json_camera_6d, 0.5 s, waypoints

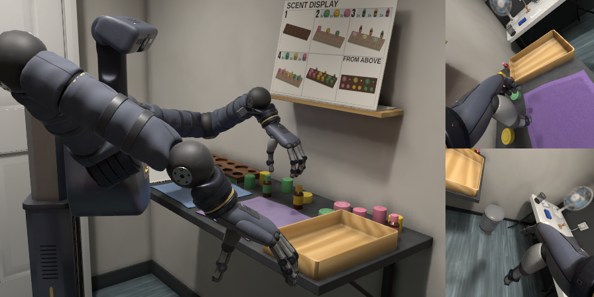R 50 209 819, -1 97 24, 100 -1 9, 96, tips 15 -12 123, 21 106 124, 4 106 125, -13 107 122, -28 104 102. L 172 63 1427, -1 97 24, -74 -17 65, 63, tips 15 -10 125, 21 -87 125, 4 -89 125, -12 -89 121, -28 -90 109. Base. Camera 1342, 1 -97 -24
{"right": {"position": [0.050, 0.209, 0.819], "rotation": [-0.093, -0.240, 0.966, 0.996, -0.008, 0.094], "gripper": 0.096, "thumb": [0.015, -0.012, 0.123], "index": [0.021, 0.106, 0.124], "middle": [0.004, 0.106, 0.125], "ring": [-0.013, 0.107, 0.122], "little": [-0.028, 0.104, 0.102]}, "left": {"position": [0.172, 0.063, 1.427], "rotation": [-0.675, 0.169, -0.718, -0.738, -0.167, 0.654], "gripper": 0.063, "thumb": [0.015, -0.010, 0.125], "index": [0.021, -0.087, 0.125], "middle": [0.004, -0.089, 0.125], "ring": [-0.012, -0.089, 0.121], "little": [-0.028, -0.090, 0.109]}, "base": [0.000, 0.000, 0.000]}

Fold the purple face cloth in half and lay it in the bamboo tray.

{"right": {"position": [0.050, 0.209, 0.819], "rotation": [-0.093, -0.239, 0.967, 0.996, -0.008, 0.093], "gripper": 0.096, "thumb": [0.015, -0.012, 0.123], "index": [0.021, 0.106, 0.124], "middle": [0.004, 0.106, 0.125], "ring": [-0.013, 0.107, 0.122], "little": [-0.028, 0.104, 0.102]}, "left": {"position": [0.148, 0.067, 1.455], "rotation": [-0.790, 0.132, -0.598, -0.613, -0.201, 0.764], "gripper": 0.056, "thumb": [0.015, -0.013, 0.125], "index": [0.021, -0.082, 0.125], "middle": [0.004, -0.085, 0.125], "ring": [-0.012, -0.083, 0.122], "little": [-0.027, -0.086, 0.109]}, "base": [0.000, 0.000, 0.000]}
